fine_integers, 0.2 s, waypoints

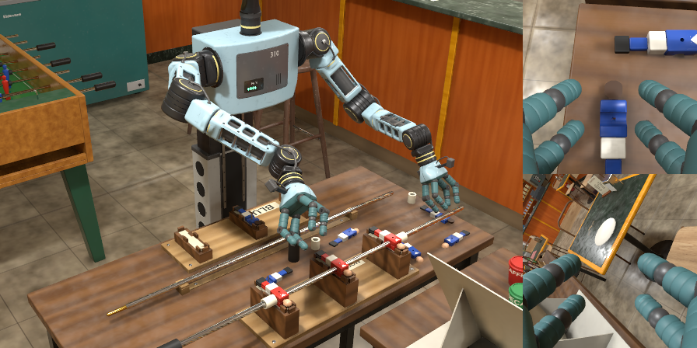R 748 -346 1115, 86 -39 -33, -50 -47 -73, 41, tips 19 -29 131, 19 29 131, -19 29 131, -19 -29 131. L 619 318 897, 61 4 -79, 6 -100 0, 42, tips 19 29 131, 19 -29 131, -19 -29 131, -19 29 131. Base. Camera 1655 -1146 1922, -71 52 -48, 59 80 0
74804,-34607,111515,-18763,14459,-16273,4146,1858,-2907,13084,1857,2859,13111,-1857,2855,13111,-1857,-2853,13110,61939,31817,89705,-29540,-969,-10156,4164,1857,2883,13105,1857,-2901,13109,-1857,-2902,13118,-1857,2891,13105,0,0,0

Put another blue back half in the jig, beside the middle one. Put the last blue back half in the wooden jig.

71274,-35286,105796,-20255,17970,-15213,4116,1857,-2857,13098,1857,2884,13115,-1857,2881,13116,-1857,-2881,13115,61962,31768,89689,-29534,-956,-10146,4191,1857,2894,13106,1857,-2872,13111,-1857,-2921,13120,-1857,2857,13110,17,0,-1
